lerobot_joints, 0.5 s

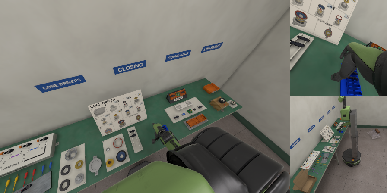R joints -26 11 102 -38 26, 338 -226 53, 6 9 -99, 96 -26 3, 40, tips 15 4 125, 16 75 108, 6 44 74, -10 40 66. Torso joints 907. Base. Camera 119 -34 857, 57 -28 -77, -44 -90 0
{"j1.pos": -25.5, "j2.pos": 11.4, "j3.pos": 102.3, "j4.pos": -38.2, "j5.pos": 25.8, "grip.pos": 42, "thumb_x.pos": 15.0, "thumb_y.pos": 4.0, "thumb_z.pos": 124.5, "index_x.pos": 16.2, "index_y.pos": 74.7, "index_z.pos": 108.1, "middle_x.pos": 6.0, "middle_y.pos": 43.7, "middle_z.pos": 74.2, "ring_x.pos": -9.9, "ring_y.pos": 40.0, "ring_z.pos": 65.5, "t1.pos": 906.6, "forward.pos": 0.0, "left.pos": 0.0, "turn_left.pos": 0.0}

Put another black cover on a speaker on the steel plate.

{"j1.pos": -22.3, "j2.pos": 6.1, "j3.pos": 98.2, "j4.pos": -35.7, "j5.pos": 29.9, "grip.pos": 20, "thumb_x.pos": 17.1, "thumb_y.pos": 23.5, "thumb_z.pos": 106.3, "index_x.pos": 17.0, "index_y.pos": 69.0, "index_z.pos": 107.6, "middle_x.pos": 6.0, "middle_y.pos": 43.2, "middle_z.pos": 74.7, "ring_x.pos": -9.9, "ring_y.pos": 40.0, "ring_z.pos": 65.6, "t1.pos": 906.6, "forward.pos": 0.0, "left.pos": 0.0, "turn_left.pos": 0.0}
